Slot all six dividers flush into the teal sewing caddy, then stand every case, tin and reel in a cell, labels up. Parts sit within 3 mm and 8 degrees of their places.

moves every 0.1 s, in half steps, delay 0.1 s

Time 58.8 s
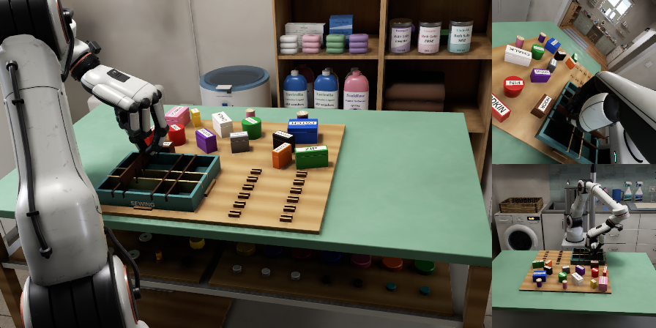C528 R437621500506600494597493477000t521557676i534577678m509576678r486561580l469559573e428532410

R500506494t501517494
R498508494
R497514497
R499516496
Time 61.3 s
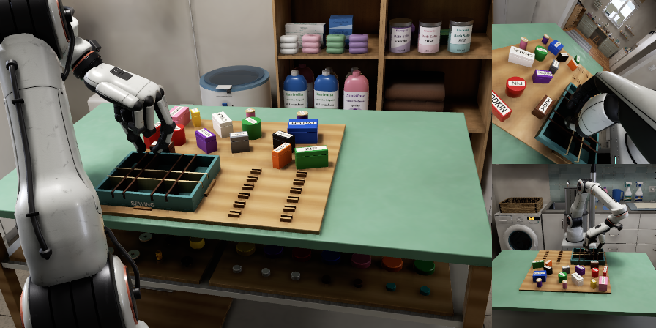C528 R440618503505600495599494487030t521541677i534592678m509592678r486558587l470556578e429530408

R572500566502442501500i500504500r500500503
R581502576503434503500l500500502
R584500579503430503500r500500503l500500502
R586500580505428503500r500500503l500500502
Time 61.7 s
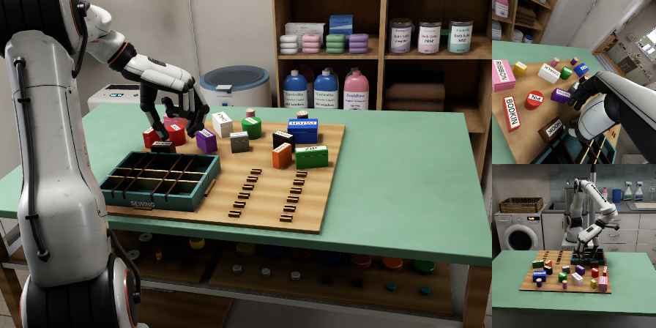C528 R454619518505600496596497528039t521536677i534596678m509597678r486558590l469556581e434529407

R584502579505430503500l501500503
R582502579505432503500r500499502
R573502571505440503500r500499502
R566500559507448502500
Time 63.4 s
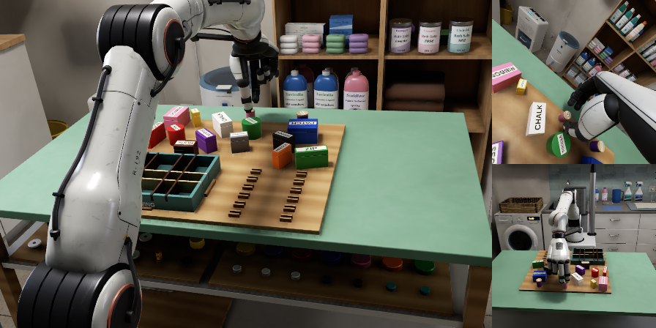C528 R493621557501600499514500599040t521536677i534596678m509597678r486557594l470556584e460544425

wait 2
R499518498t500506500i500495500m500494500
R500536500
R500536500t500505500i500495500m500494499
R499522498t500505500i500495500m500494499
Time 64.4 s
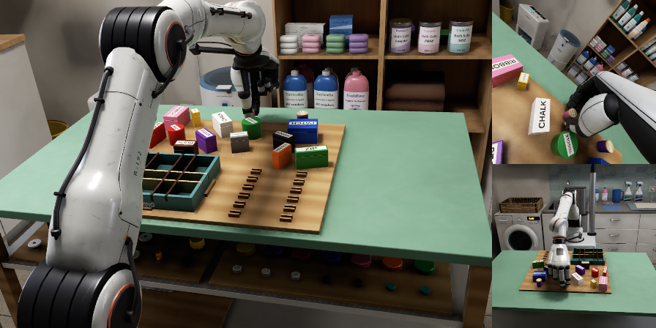C528 R493628557501600499514500599019t522546677i534586678m509586678r486557594l470556584e461545427

R501496498499500498500t500502499i500499499m500499499
R501494498t501508498i499498499m499497498r500500498l500500499
R499478498t502514496i499496498m499494497r500500496l500500496
R498460494500502500500t501512497m499495498r500500496l501501496
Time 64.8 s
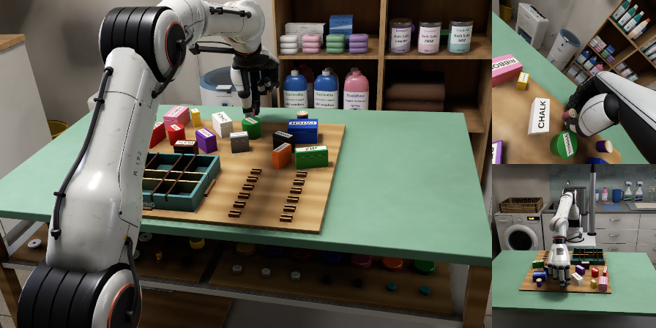C528 R493628557502600499514501599017t521547677i534585678m509585678r486557593l470556584e461545426

R491440482500506500500m500494498r500500496l501501496
R479434462500512500500m500495498r500500496l501501496
R466442437502520499500r500500496
R454462413499526498500t501513496i498493498m500494498r499501496l500501497
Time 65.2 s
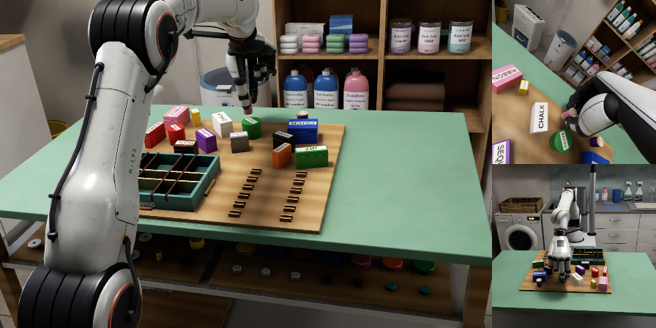C528 R491617553501600499519500598016t521548676i534585678m509584678r486557588l470557579e458540421

R444480401499530498500t501515496m500493498r499501496l500501497
R443494397499532498500r500501496l500501497
R443506395498534499500t501514496r500501497l500501497
R443508397496534499500r500502497
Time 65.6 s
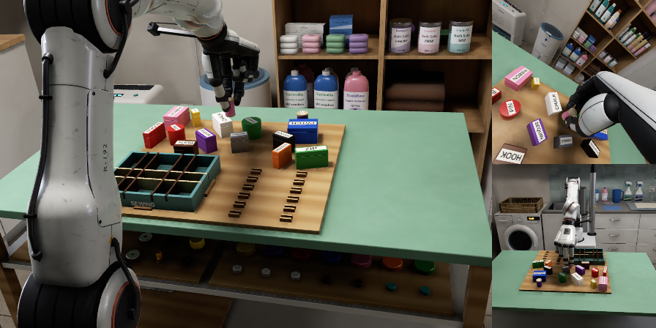C528 R480612533503600501540498592015t522548676i534585678m509584678r486558583l469558575e448526400

R443510395496532499500
R443510395496532499500
R443510395495534497500r499502499l500501499
R443510395495534497500
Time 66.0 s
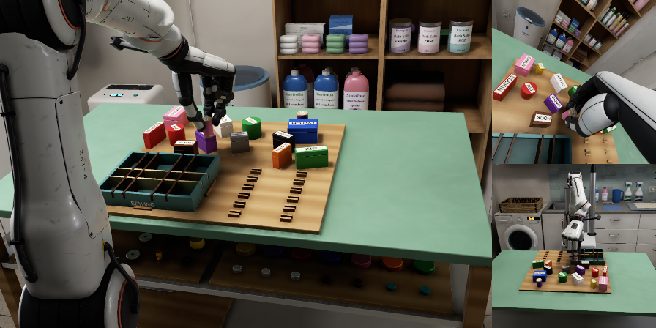C528 R466614508504600501564497577015t522548676i534585678m509584678r486560580l469559573e441520377

R443510397496532499500
R447510403494530500500
R458508422494524500500
R471506448494518502500
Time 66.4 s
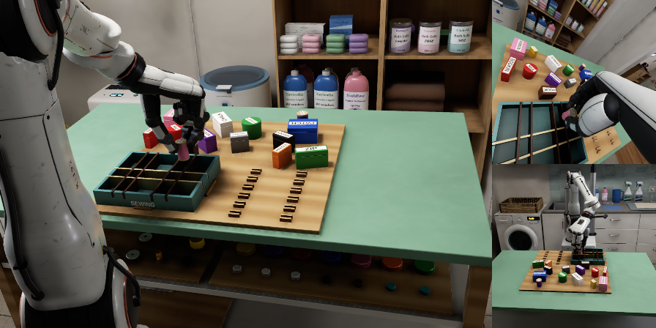C528 R454615487506600499580496559015t522548676i534585678m509584678r485561579l469560572e441519365

R486504473
R495500491496502501500
hold
hold
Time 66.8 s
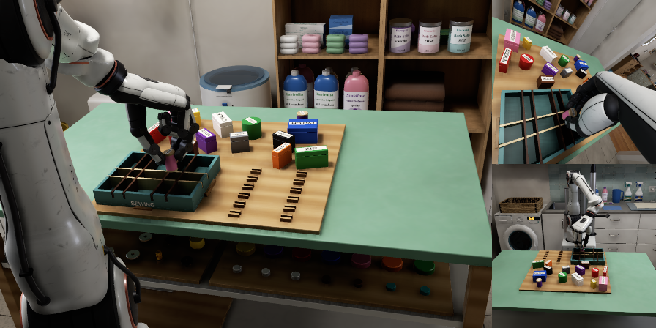C528 R451616482506600498584496555015t522548676i534585678m509584678r485561579l469560572e441519364

R502510499499496502500
R502518499499492504500
R502518499501494504500
R501516498
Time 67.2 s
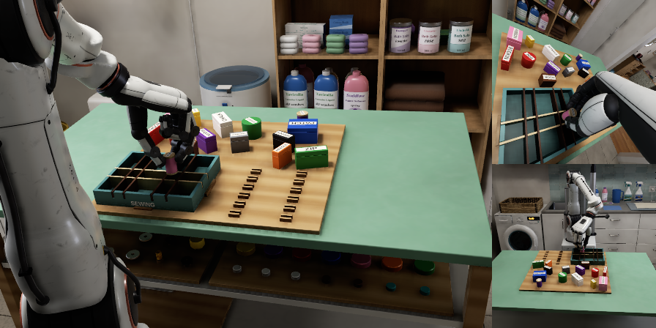C528 R451618482504600497582499558015t522548676i534585678m509584678r485561579l469560572e441519364

R501518498
R502520499
R502522499
R499520498
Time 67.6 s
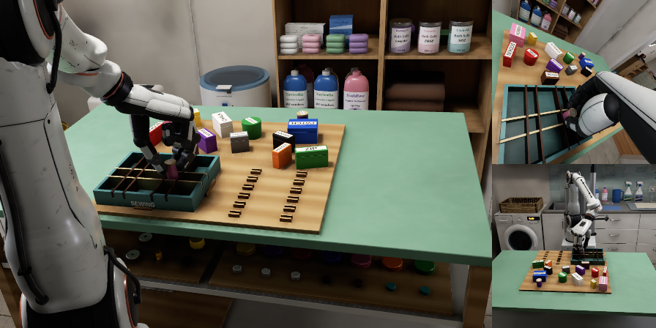C528 R451622482503600498582499558015t522548676i534585678m509584678r485561579l469560572e441519365

R499512498
hold
hold
R501502498t500506498i499496499m500496498
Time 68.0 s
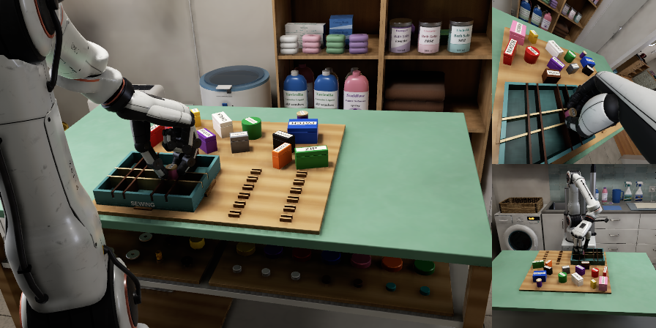C528 R451624482503600498582499558015t521548676i534585678m509584678r485561579l469560572e441519366

Rt499500500i500499500m500499500
R500500500t500499500i500501500m500501500
Rt500499500i500502500m500502500
R499494498t500498500i500502500m500502500
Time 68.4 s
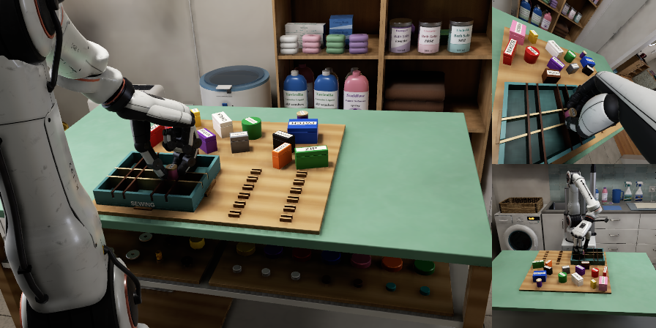C528 R451624482503600498582499558017t521547676i534586678m509585679r485561579l469560572e441519366

R501486498t500497500i500503500m500503500
R502468499t500491500i500508499m500510499r500498505l501498504
R508458500500498500500t501489500i500510500m500512499l500499505
R530470504500488500500r500497509l501497508
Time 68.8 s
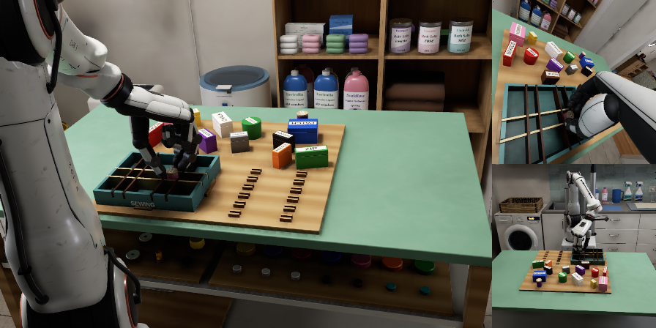C528 R451620482503600498581498558031t521541676i534593678m509593678r486560582l469558574e442519363

R559490511500478500500m500503500r500499506l500499505
R587500516501468502500r500500505
R602502518501462502500r500500503l501500502
R600504516502464501500r500500503l501500502
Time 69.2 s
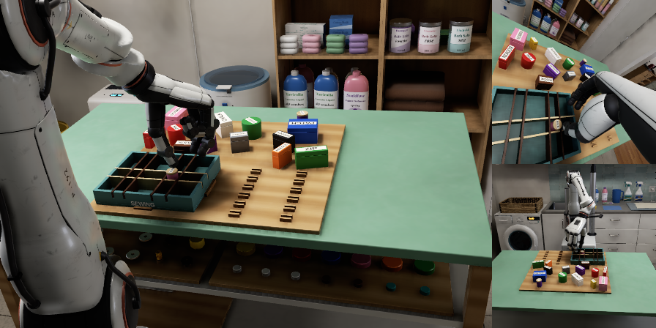C528 R466618485502600497569500573043t522534676i534598678m509599678r486558590l469557580e441519361

R585504514504468499500r500500503l501500502
R578502514504470499500r500499502l500500502
R574500513502474499500
R572502512502476499500l501499501
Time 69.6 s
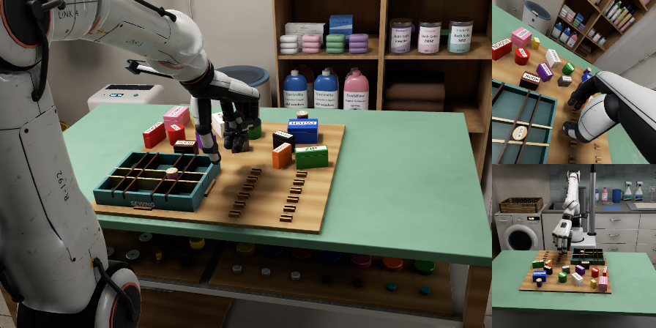C528 R483619488501600498549501587043t521534676i534598678m509599678r486557593l469557583e441519366

R572502512504476499500l501499501
R572502512504474499500
R572502512501474498500
R570504512501474498500
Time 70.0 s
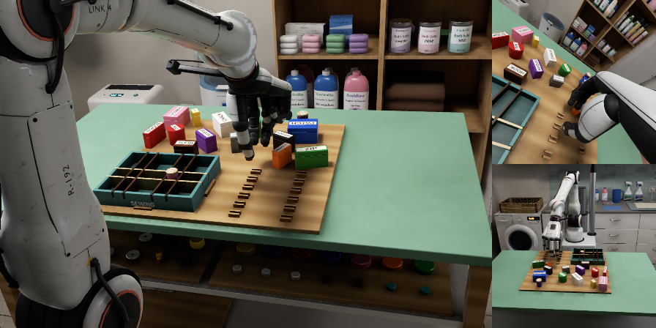C528 R499619491501600499530501595043t521534676i534598678m509599678r486557593l470556584e446520375

R572504512500474500500
R585504514500468500500
R592504517502466499500
R574504513502472501500
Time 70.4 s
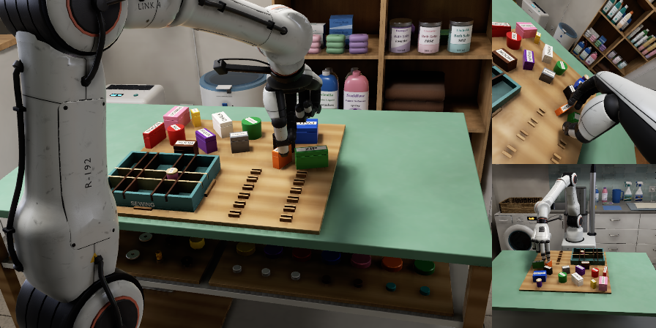C528 R516620495501600499508501600043t522534676i534598678m509599678r486557593l470556584e458523387

R550500507500482500500
R523498502499492498500
hold
R499498496502500499500
